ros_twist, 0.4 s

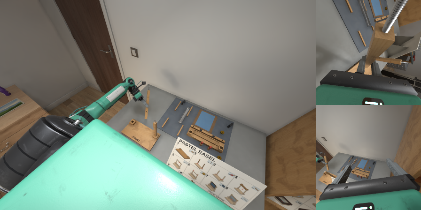R 439 -359 608, 82 38 -43, 43 -90 2, 110. L 542 406 199, 0 -71 -71, -54 -60 59, 18. Base. Head 32 50. Camera 119 41 864, 54 34 -77, 53 -85 0

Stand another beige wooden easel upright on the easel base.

right_twist: {linear: {x: 0.000, y: 0.001, z: 0.000}, angular: {x: 0.00, y: 0.00, z: 0.00}}
right_gripper: {position: 0.110}
left_twist: {linear: {x: -0.067, y: 0.081, z: -0.003}, angular: {x: 0.00, y: -0.50, z: -0.51}}
left_gripper: {position: 0.000}
cmd_vel: {linear: {x: 0.000, y: 0.000}, angular: {z: 0.000}}
head: {pan: 0.00, tilt: 0.00}
